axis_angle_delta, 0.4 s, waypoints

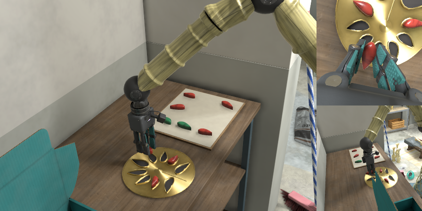R 781 -293 72, -6 2 -100, 50 86 -1, 28. Camera 640 731 896, 7 -84 -54, -100 -5 -6

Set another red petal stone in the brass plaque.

position: 1.8 2.3 -1.4; rotation: 0.31 -0.09 0.95 1.9; gripper: 1.9
